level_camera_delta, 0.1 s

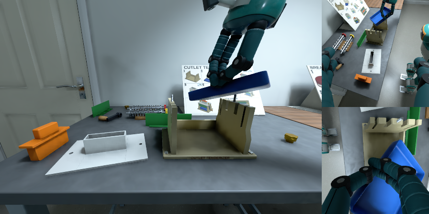R 120 4 226, -21 96 19, -3 -20 98, 0, tips 0 0 142, 12 -3 142, -12 6 146. L -322 -188 137, 79 53 30, 28 13 -95, 126, tips 0 75 145, 12 -74 147, -12 -74 147. Base. Head -4 15. Camera 185, 0 25 97, 100 0 0

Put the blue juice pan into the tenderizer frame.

R500500500510495491500t500527479i500482488m500472483 L500500500
